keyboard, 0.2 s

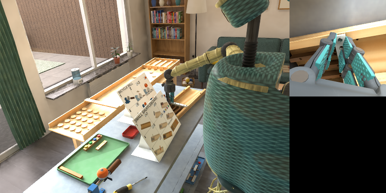R 144 863 1636, 0 100 -2, 90 1 44, 17. Base. Camera 928, -4 44 90, 100 8 0

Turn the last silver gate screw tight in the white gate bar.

> d4 w3 q21
